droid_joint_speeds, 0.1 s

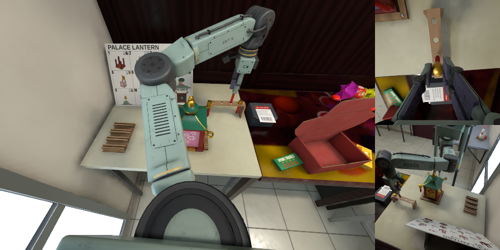R joints -24 105 81 81 -104 -102 35, 763 -176 176, 0 1 -100, 100 -8 0, 20. Torso joints 603. Base. Camera 232 5 547, 63 4 -78, 7 -100 0

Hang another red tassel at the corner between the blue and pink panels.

[-0.22, 0.17, -0.25, 0.33, -0.19, -0.20, 0.17, 0.92, 0.001, 0.000, 0.000, 0.00]
